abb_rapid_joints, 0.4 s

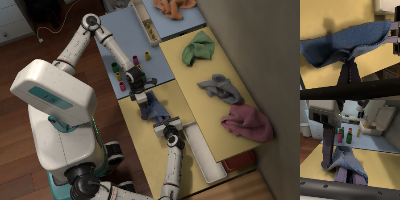R joints 58 31 -84 91 119 -29 -65, 445 101 51, 2 91 -42, 100 -3 -1, 14. L joints 98 48 -119 119 -85 50 -114, 366 114 32, -4 -35 -94, 1 -94 35, 3. Torso joints 304. Base. Camera 267 -600 1515, 9 46 -88, 93 -35 -9
T_ROB_R: MoveAbsJ [57.7,30.8,-84.3,91.4,118.6,-29.5,-64.7], vmax, fine, tool0;
T_ROB_R: g_MoveTo 14.3;
T_ROB_L: MoveAbsJ [98.3,47.8,-118.8,119.5,-85.2,49.5,-114.1], vmax, fine, tool0;
T_ROB_L: g_MoveTo 3.0;
Set_torso [303.7];
Set_base [0.0,0.0,0.0];

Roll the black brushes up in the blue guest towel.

T_ROB_R: MoveAbsJ [58.3,30.7,-84.7,91.6,118.3,-29.0,-63.6], vmax, fine, tool0;
T_ROB_R: g_MoveTo 15.5;
T_ROB_L: MoveAbsJ [98.2,47.6,-118.9,119.2,-85.0,49.7,-114.2], vmax, fine, tool0;
T_ROB_L: g_MoveTo 0.0;
Set_base [0.2,0.0,0.0];
